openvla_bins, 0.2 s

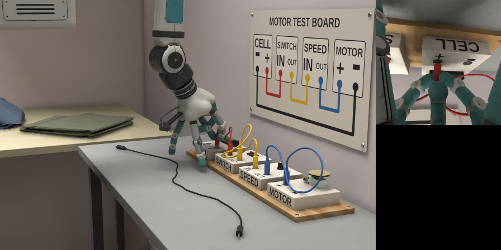R 68 33 1454, 47 76 45, 28 -61 74, 75, tips 0 -107 138, 111 -36 129, 5 8 142, 12 -17 93, -16 0 145. Base. Camera 383, -1 -98 -20

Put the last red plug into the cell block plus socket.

128 128 128 128 128 128 145 128 114 116 128 128 128 136 137 131 128 128 128 114 125 133 128 128 128
